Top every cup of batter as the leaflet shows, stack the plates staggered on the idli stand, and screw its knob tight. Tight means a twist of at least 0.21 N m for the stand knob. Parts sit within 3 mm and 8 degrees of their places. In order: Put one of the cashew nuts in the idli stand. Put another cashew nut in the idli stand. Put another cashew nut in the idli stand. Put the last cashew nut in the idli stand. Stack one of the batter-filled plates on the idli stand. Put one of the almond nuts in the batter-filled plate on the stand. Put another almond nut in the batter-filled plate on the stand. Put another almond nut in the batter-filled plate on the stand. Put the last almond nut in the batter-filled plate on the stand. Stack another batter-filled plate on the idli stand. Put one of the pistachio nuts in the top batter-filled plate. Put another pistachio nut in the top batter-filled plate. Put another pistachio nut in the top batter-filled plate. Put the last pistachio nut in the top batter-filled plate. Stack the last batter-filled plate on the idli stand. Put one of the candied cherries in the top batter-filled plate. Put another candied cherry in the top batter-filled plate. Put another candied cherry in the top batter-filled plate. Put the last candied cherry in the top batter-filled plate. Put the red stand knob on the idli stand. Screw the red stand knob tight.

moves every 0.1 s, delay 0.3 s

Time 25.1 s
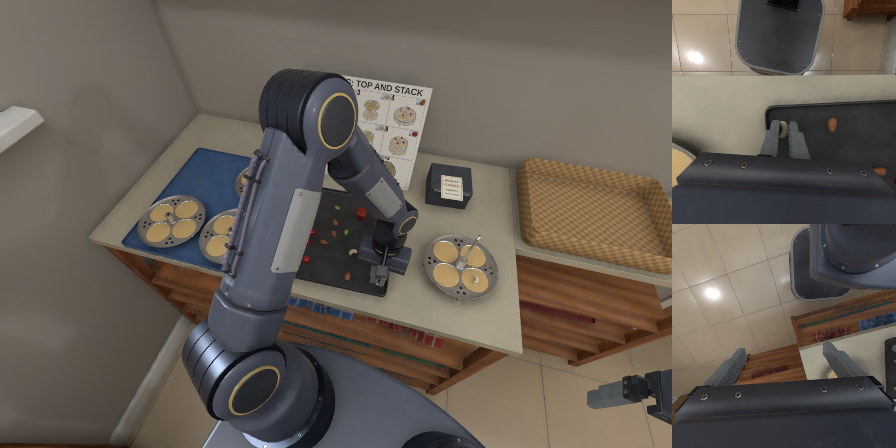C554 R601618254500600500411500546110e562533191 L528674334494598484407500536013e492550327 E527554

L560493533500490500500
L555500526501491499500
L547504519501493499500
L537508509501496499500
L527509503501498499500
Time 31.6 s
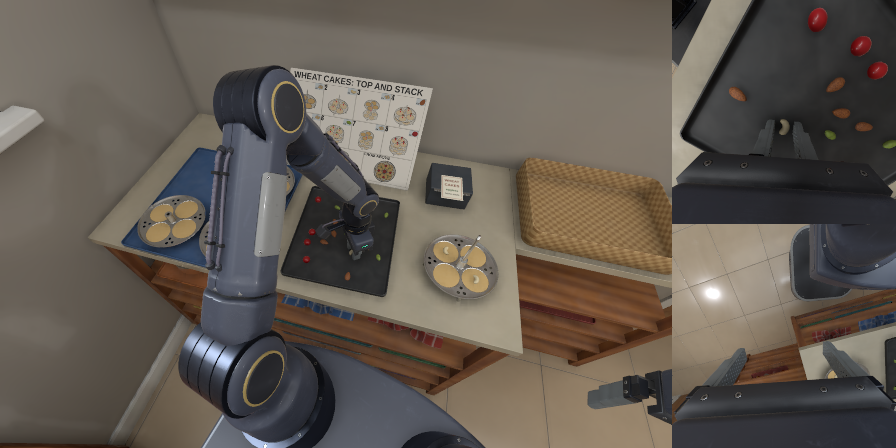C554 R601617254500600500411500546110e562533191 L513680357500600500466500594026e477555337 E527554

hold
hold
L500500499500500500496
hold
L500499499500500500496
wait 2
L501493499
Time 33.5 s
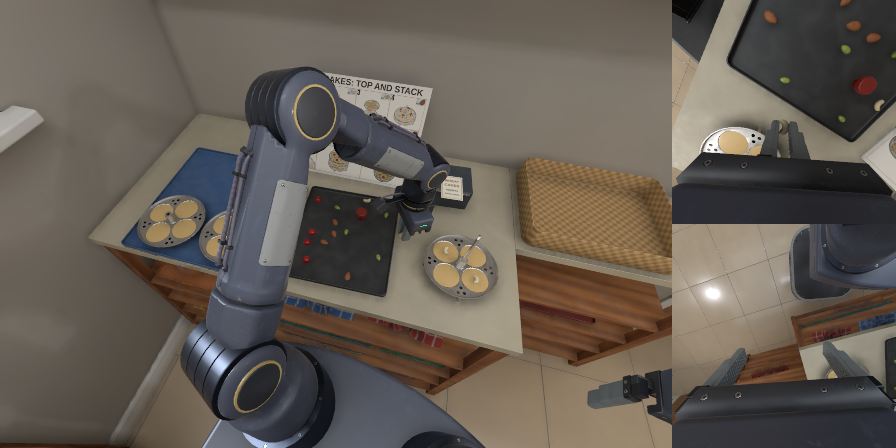C554 R601617254500600500411500546110e562533191 L547658357499600500477500597013e487552331 E527554

L566502496500513500500
L561509495501514499500
L547517494501514499500
L533524492500513499500
L515527493500509499500
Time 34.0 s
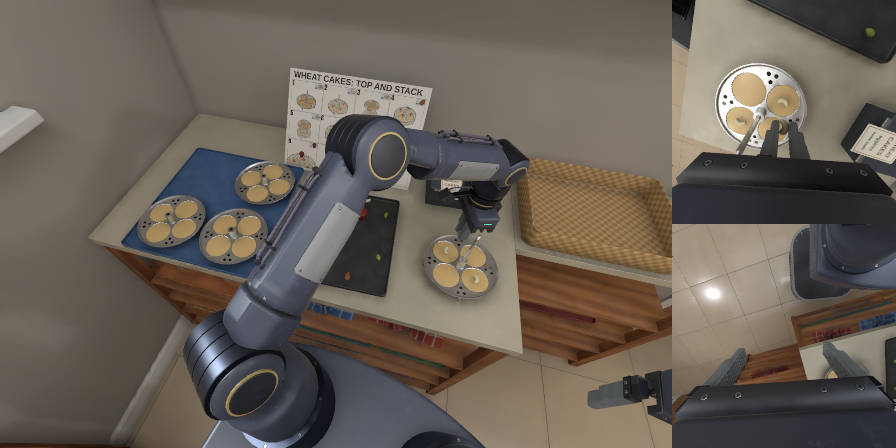C554 R601617254500600500411500546110e562533191 L581656355499600499498501600013e511567330 E527554

L502524494501504499500
L495517496
L495511497
L496506498
L497504498
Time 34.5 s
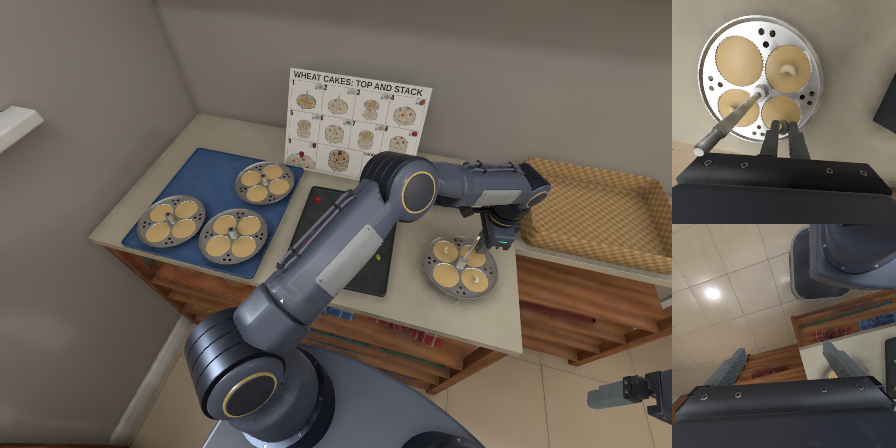C554 R601617254500600500411500546110e562533191 L592668352500600500514500599013e523581328 E527554

hold
L499500500500501500500
hold
hold
hold
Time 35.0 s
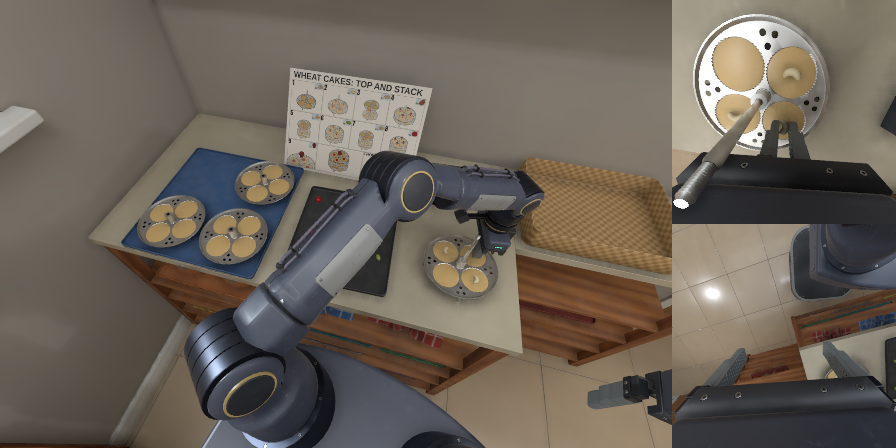C554 R601617254500600500411500546110e562533191 L591671351500600500514500599013e523581328 E527554

hold
hold
L498499500
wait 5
L499499499
hold
hold
hold
L499502499500502500500
L499505499500505500500
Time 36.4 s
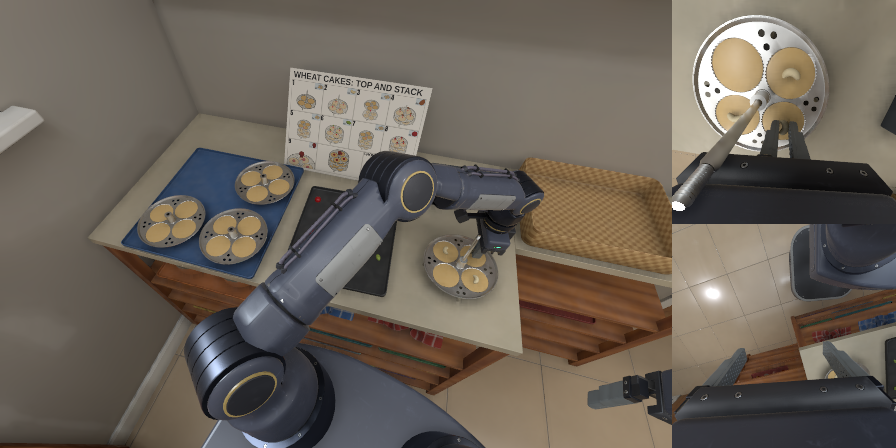C554 R601617254500600500411500546110e562533191 L591671351500600500515500599013e523581328 E527554

L499508499500506500500
L499507499500505500510
L499504500500503500509
L499500500
hold
hold
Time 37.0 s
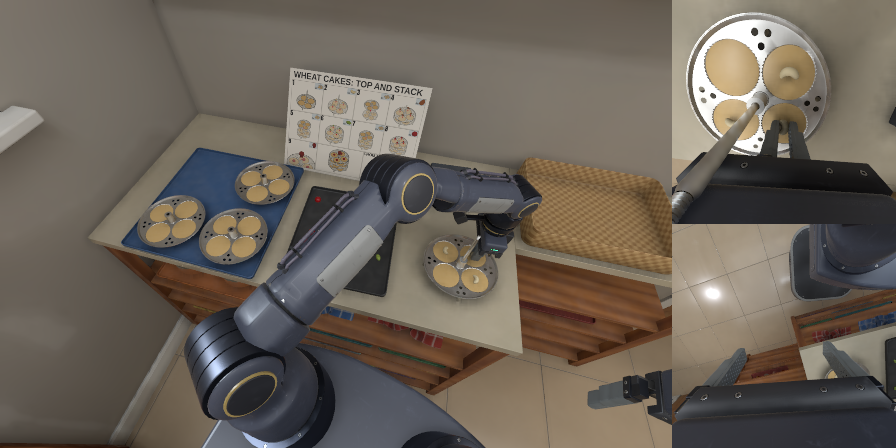C554 R601617254500600500411500546110e562533191 L591674351500600500521500598013e523583328 E527554

hold
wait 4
L501493501
L502485502500500499515
L503472506
L502461510
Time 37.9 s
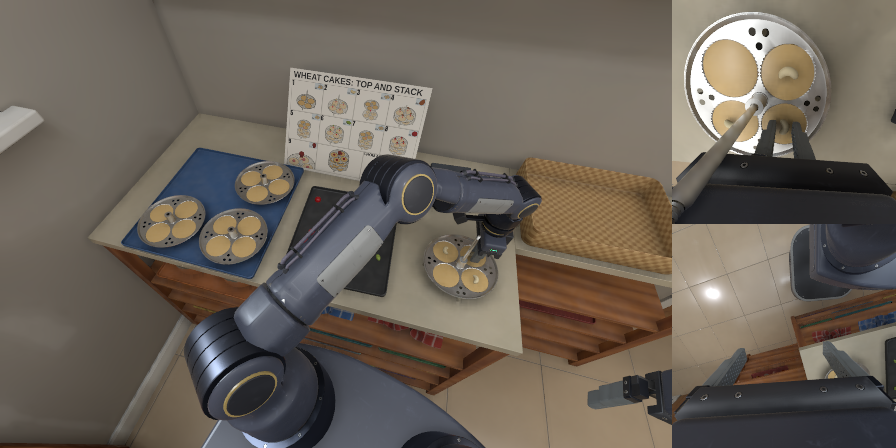C554 R601617254500600500411500546110e562533191 L592674351500600500522500597022e523583328 E527554

L493459517
L482464523500501500500
L469475530500506500500
L459484533500513500500e467487521
L450494535500523501500
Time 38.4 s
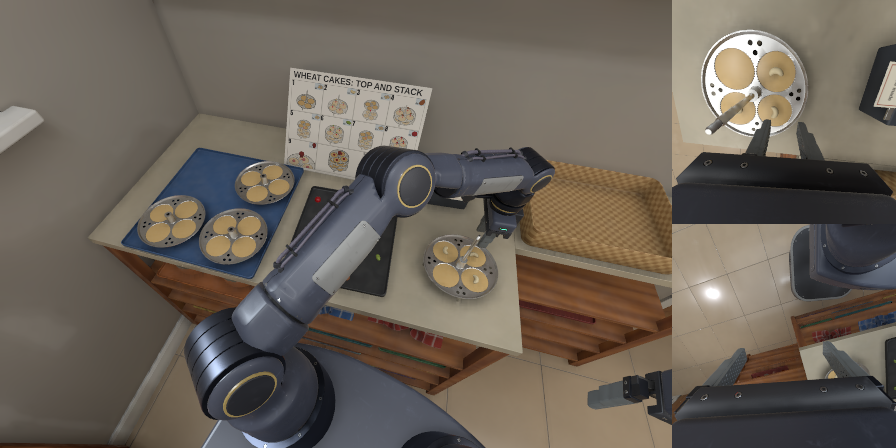C554 R601617254500600500411500546110e562533191 L591658357501600500523500597037e521579328 E527554

L446501536500531501500
L444506537500537500500
L443510535500539500500
L443513534500539500500
L444515533500538500500
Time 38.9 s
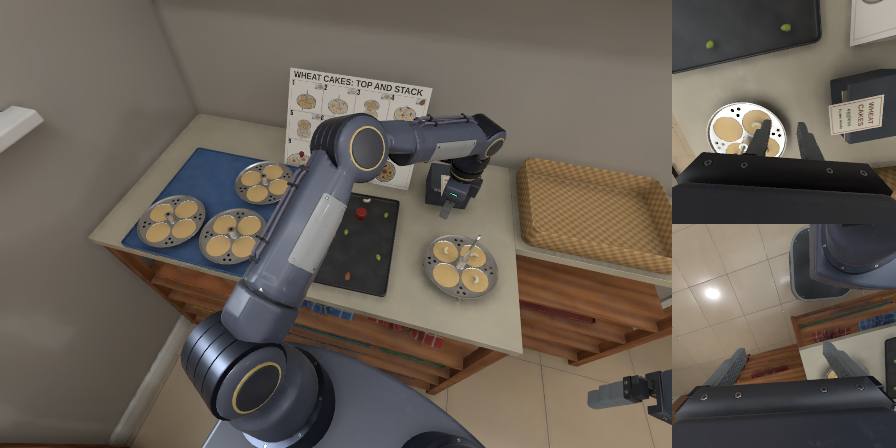C554 R601617254500600500411500546110e562533191 L569653374500600500555500583037e505572338 E527554

L446516532500535500500
L449517530501531500500
L458516525501524500500
L465514520500518500500
L473512515500512500500
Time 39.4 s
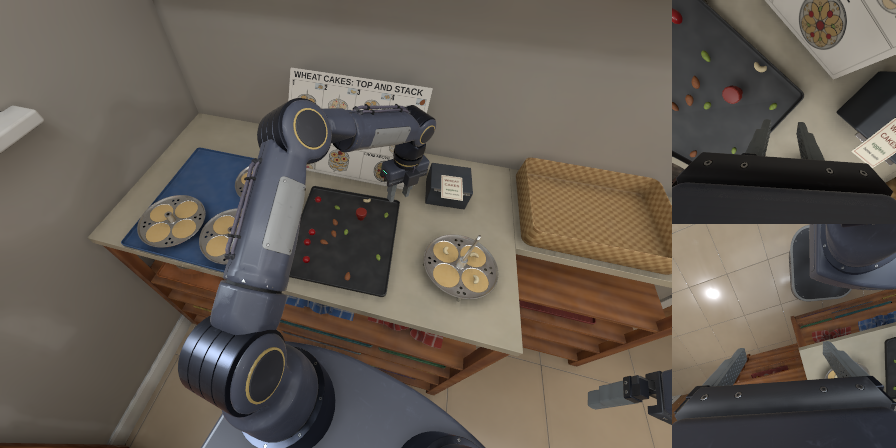C554 R601617254500600500411500546110e562533191 L542661391500600500594500533037e484573347 E527554

L481510510500506500500
L487507506
L492505504
L495503502
L498502501
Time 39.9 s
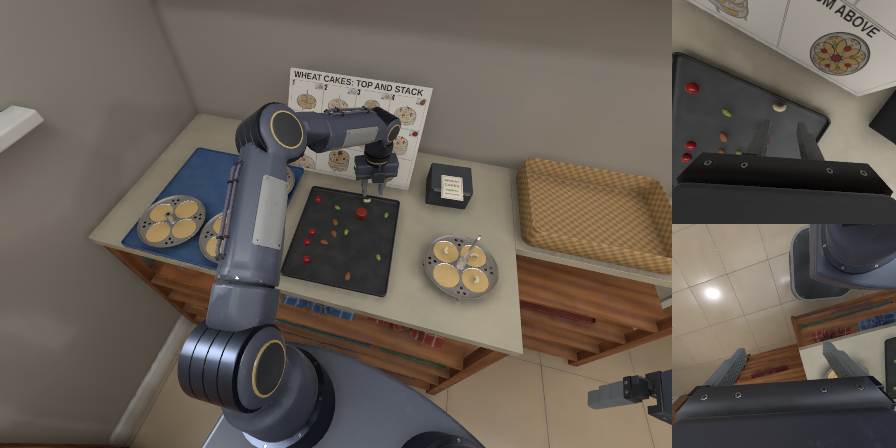C554 R601617254500600500411500546110e562533191 L527668400500600500600500509037e474578351 E527554

L499501500
hold
L499499499
hold
L499500499
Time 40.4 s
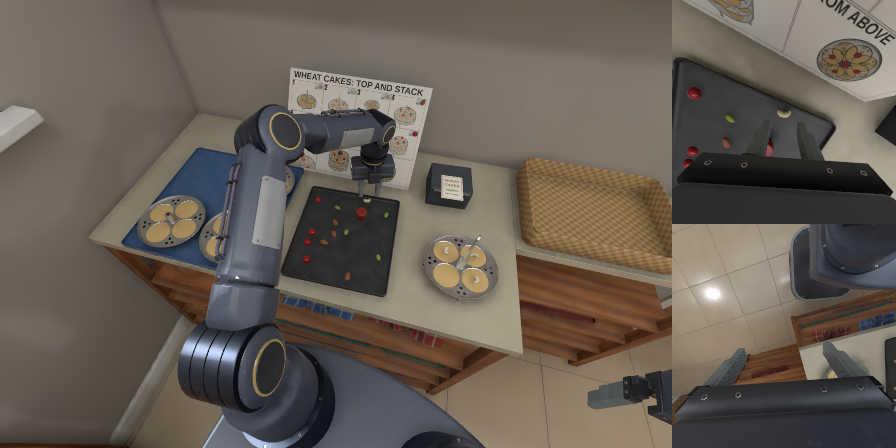C554 R601617254500600500411500546110e562533191 L526669401500600500600500509037e473579352 E527554

L500505499
L500511499
L499518500
L499521500500499500500
L499518499
L500513499
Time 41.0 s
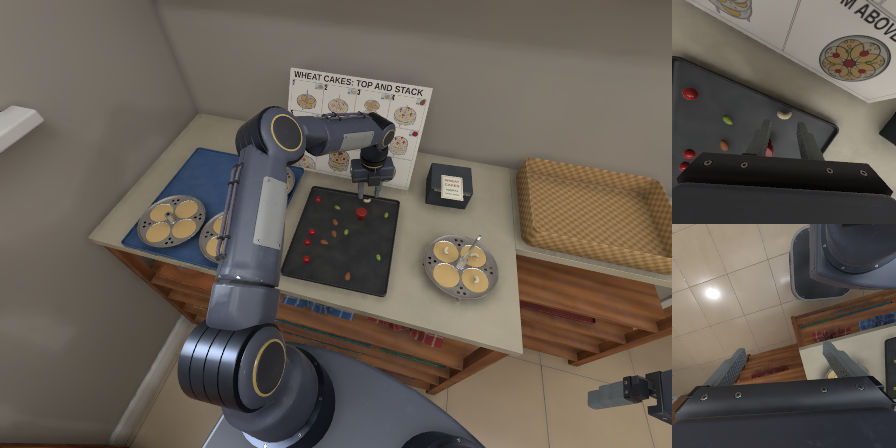C554 R601617254500600500411500546110e562533191 L525672401500600500600500509037e474580352 E527554

hold
L499501500
hold
L499499499500500500483
hold
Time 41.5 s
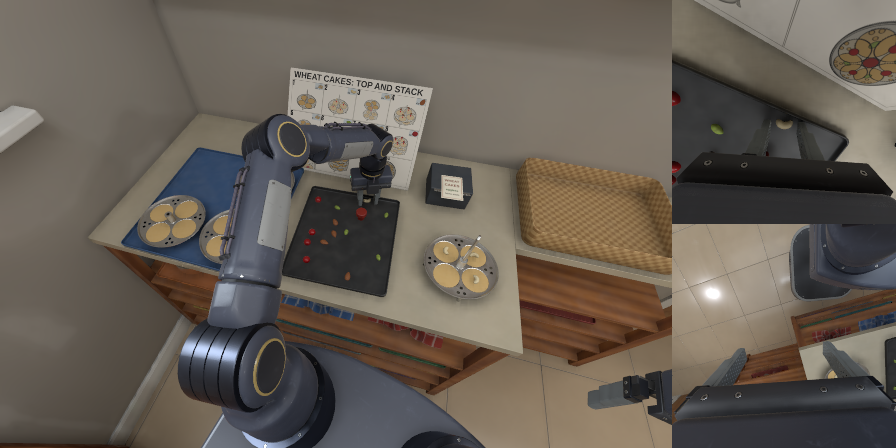C554 R601617254500600500411500546110e562533191 L525680401500600500599500510037e475585353 E527554

hold
hold
hold
hold
L500499499501500500495
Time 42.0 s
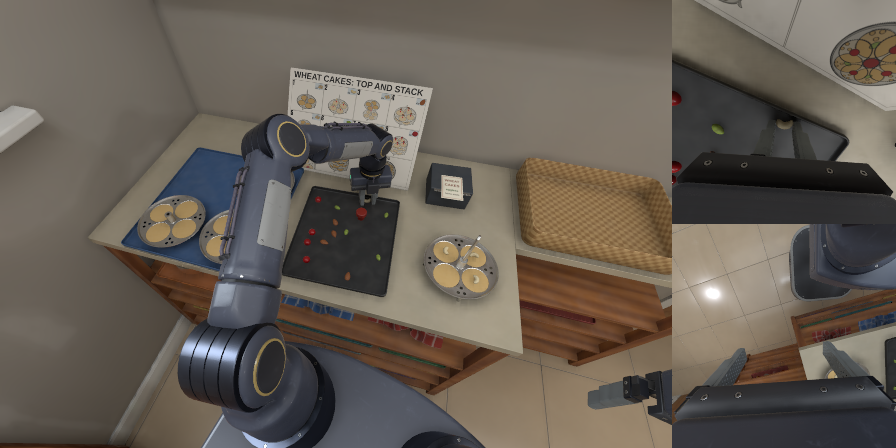C554 R601617254500600500411500546110e562533191 L525679401500600500599500510024e475585353 E527554

hold
L500499500500500500500
hold
hold
L499500499
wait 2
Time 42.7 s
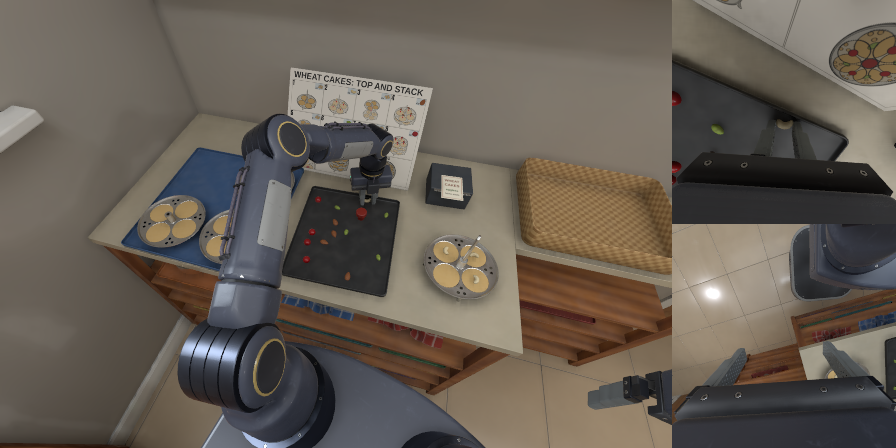C554 R601617254500600500411500546110e562533191 L525679402500600500599500510023e475585353 E527554

hold
L500500499
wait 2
L500494498
L501487495
L506476486500502500500e495484495
L513471474500504500500
L521469460500506500500
L526473451500507500500
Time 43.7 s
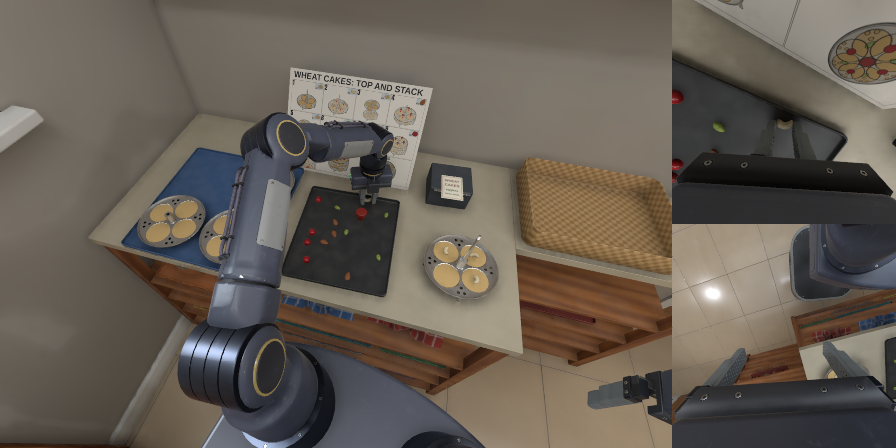C554 R601617254500600500411500546110e562533190 L526677401500600500599500510023e474583353 E527554

L530476444500507500500
L530481442499506500500
L530485444499506500500
L531487444500506500500
L533489442500507500500
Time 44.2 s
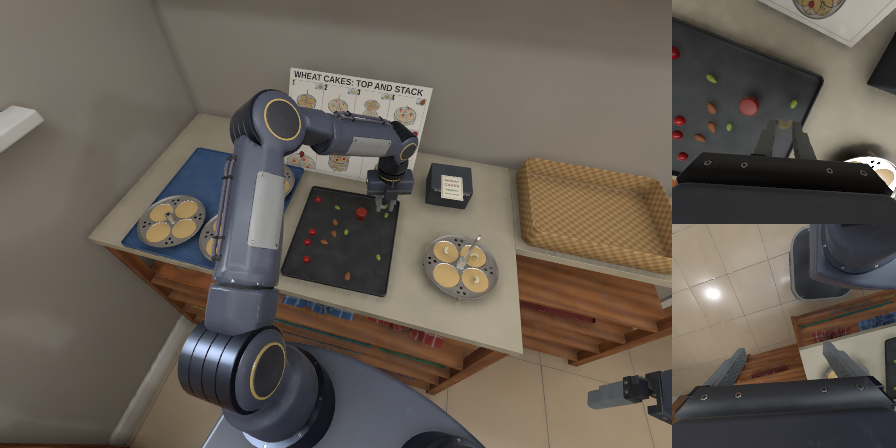C554 R601617254500600500411500546110e562533191 L536664381500600501600500500023e475569347 E527554

L534492442500507500500
L536499445499507500500
L536505449499506500500
L533514459500506500500
L528520472500505499500
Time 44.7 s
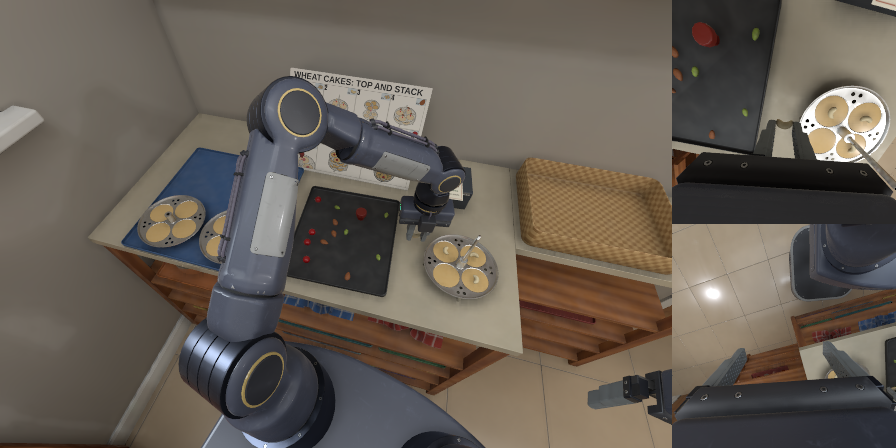C554 R601617254500600500411500546110e562533191 L552658352500600501599500489023e485561340 E527554

L520523486
L512520497
L506515502
L503510502
L502506501
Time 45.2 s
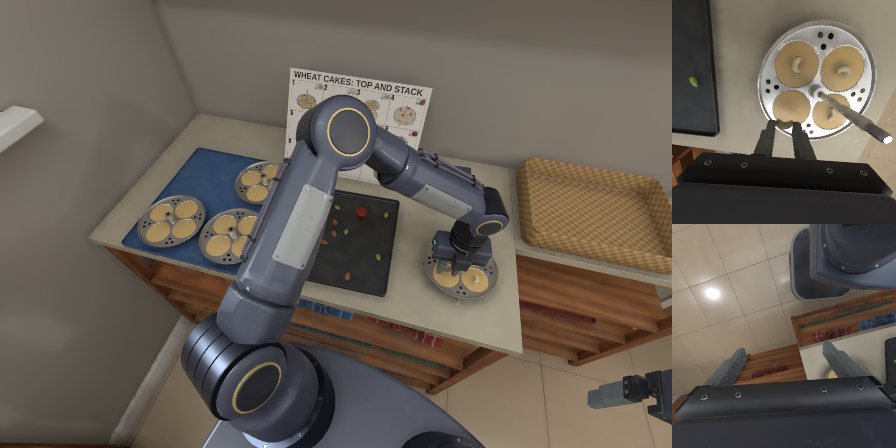C554 R601617254500600500411500546110e562533191 L567665334500600500598500480023e501566336 E527554

L501504501
hold
hold
hold
hold
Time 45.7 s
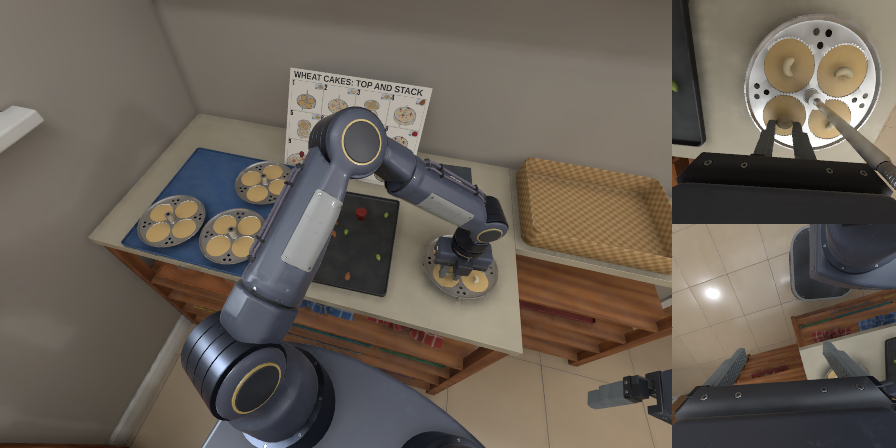C554 R601617254500600500411500546110e562533191 L570671335500600500598500480023e504570337 E527554

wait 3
L499502500500501500500
L499505501500502500500
L498506501
L498506501500501500510
L499503500500501500500
hold
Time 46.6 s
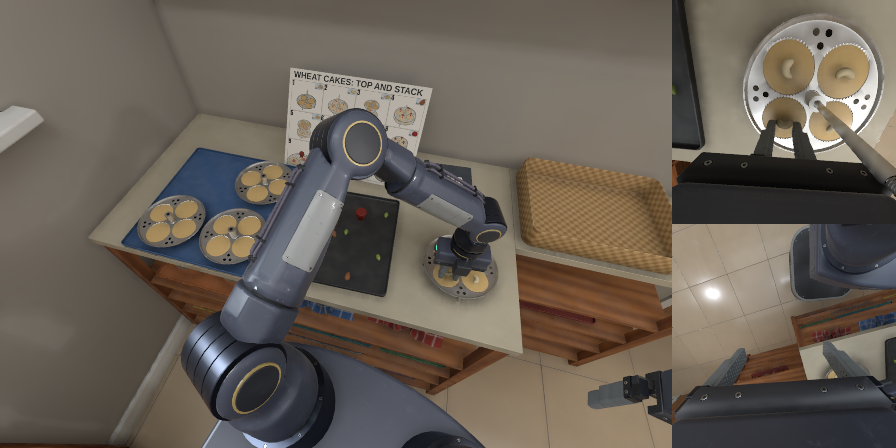C554 R601617254500600500411500546110e562533191 L570672335500600500598500479023e504570337 E527554

L499499499
hold
hold
hold
hold
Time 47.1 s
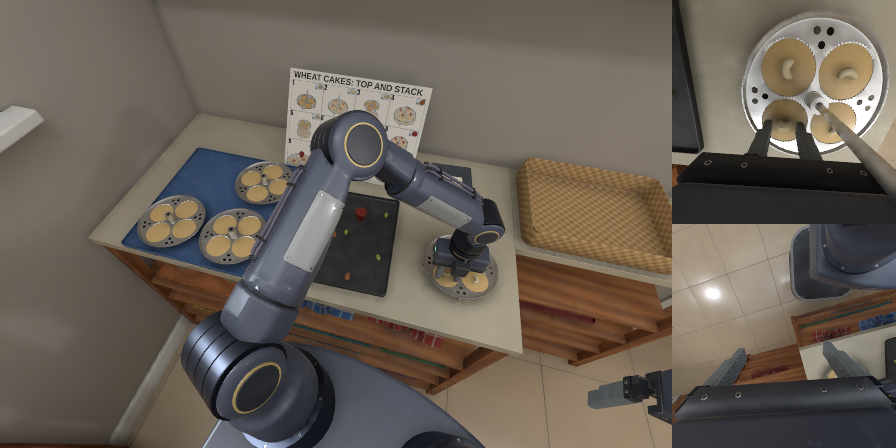C554 R601617254500600500411500546110e562533191 L570674335500600500598500478033e505571337 E527554

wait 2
L498493500
L494486501500500500507
L480480505e478486503
L463479509e465480505
L447482513501498500500e454475504
L437485514501496500500
L433490515503489500500
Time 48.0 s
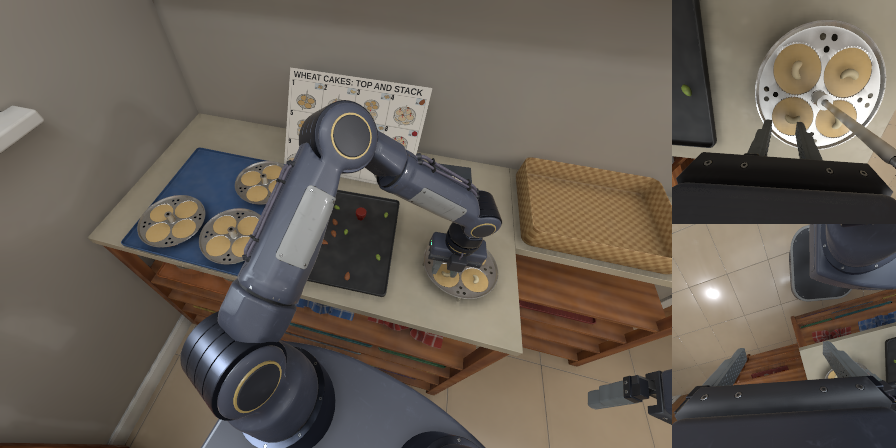C554 R601617254500600500411500546110e562533191 L565668337500600500598500478036e501568338 E527554

L431492516504480500500
L433494516506473500500
L432495516507469501500
L431496516508466502500
L430496516508464503500
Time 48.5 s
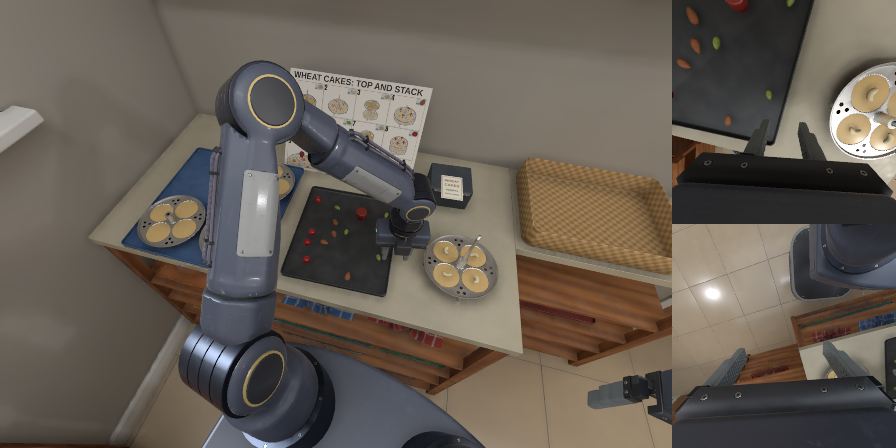C554 R601617254500600500411500546110e562533191 L533662345500600505600500498040e476554336 E527554

L432497516508464504500
L431497516507463505500
L431498516507463506500
L432499516506465507500
L431500516505465507500
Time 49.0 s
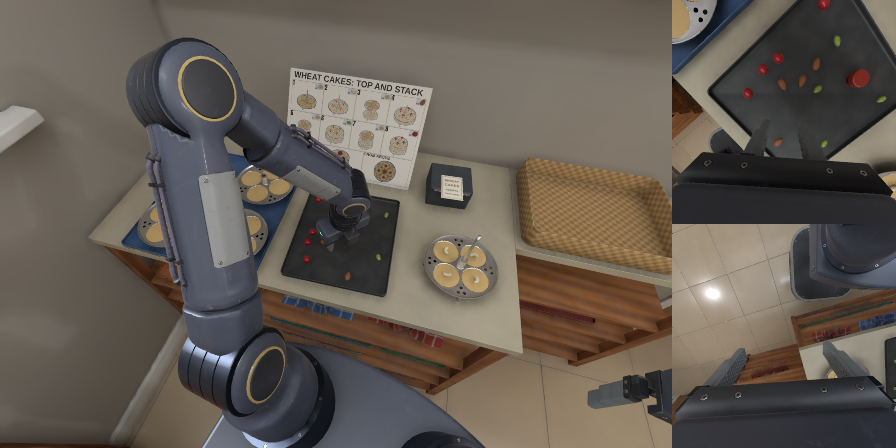C554 R601617254500600500411500546110e563533191 L498661354490598516583500556040e461543325 E527554

L432500517504466507500
L432500517503468508500
L436501515502472507500
L441502513501477506500
L450502511500482505500
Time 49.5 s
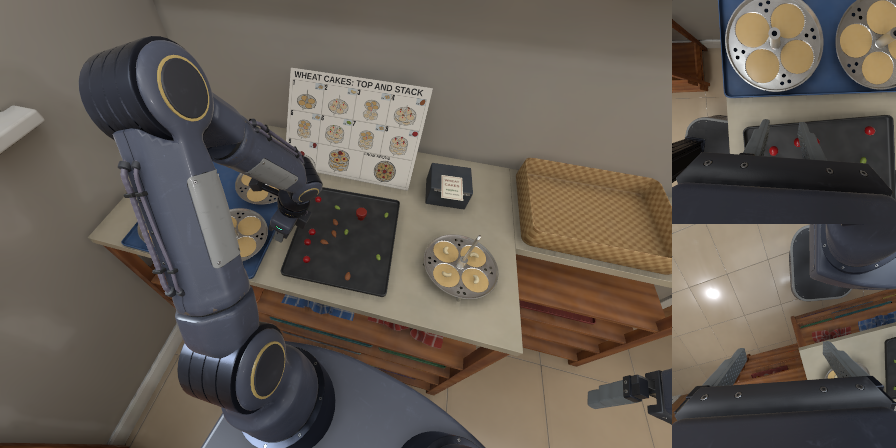C554 R601617254500600500411500546110e563533191 L464661363470595512535500594040e454540321 E527554

L462502509500489503500
L472502506500494502500
L482502504
L488502502
L493502501
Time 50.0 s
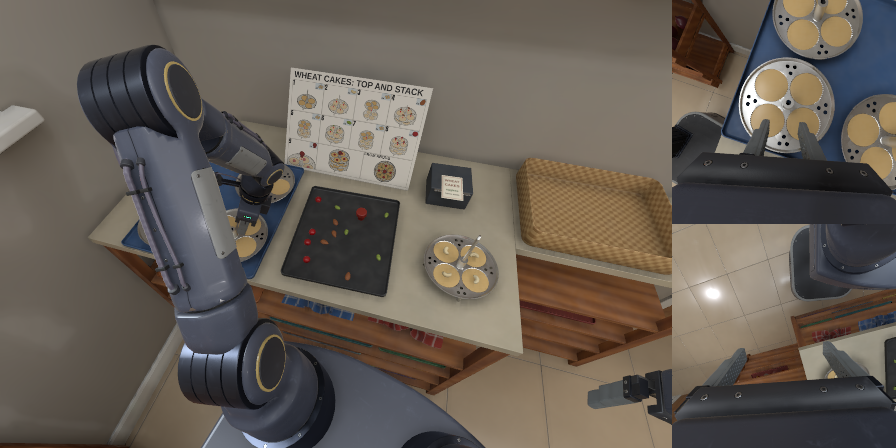C554 R601617254500600500411500546110e563533191 L438662369460592501502500600040e450544324 E527554

L496501500
hold
hold
hold
hold
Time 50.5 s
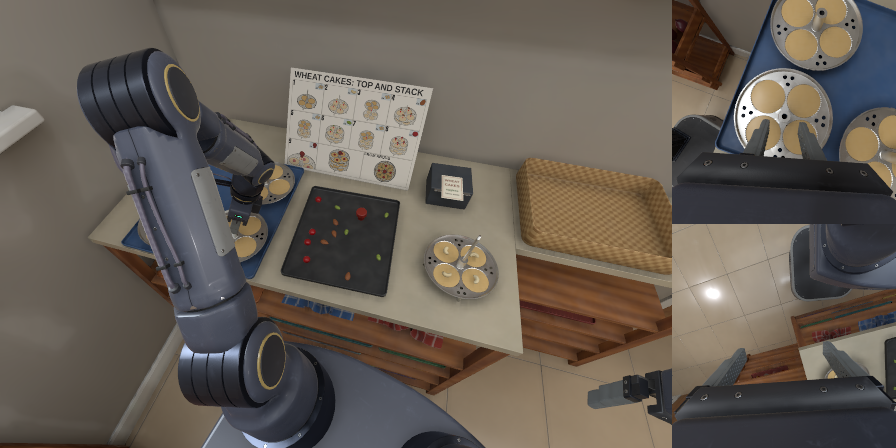C554 R601617254500600500411500546110e563533191 L434663370459591500501500600040e448545326 E527554

hold
L501499499
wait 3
L497505499
L494511499
L491517499e496510510
L491519499
